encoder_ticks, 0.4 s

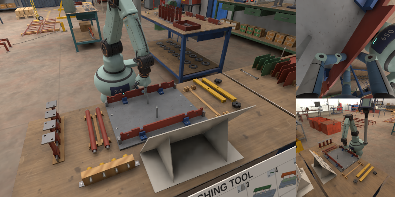R joints -17 20 127 3 44 -167, 269 107 56, -32 -1 -95, -95 -1 32, 8, tips 0 -6 137, 10 11 143, -10 11 143. Torso joints 279. Base. Camera 1174 -179 676, -77 27 -58, 36 93 -4
1857,2274,3495,2087,2543,153,8,0,-6,137,10,11,143,-10,11,143,279,0,0,2048

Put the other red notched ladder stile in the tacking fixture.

1857,2282,3495,2088,2535,152,0,0,13,121,4,-2,136,-5,-1,136,279,0,0,2048
